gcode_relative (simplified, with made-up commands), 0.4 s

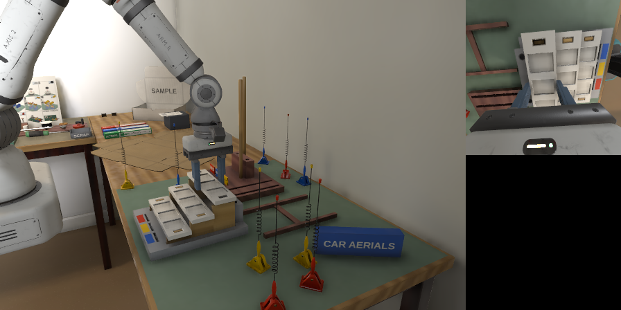R 497 -206 105, 0 0 -100, -99 10 0, 51. Base. Camera 159 -866 431, 50 80 -33, 85 -53 -1

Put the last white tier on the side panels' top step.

G91 G1 X-0.4 Y0.2 Z-8.3 A0.0 B0.0 C0.0 S41.2
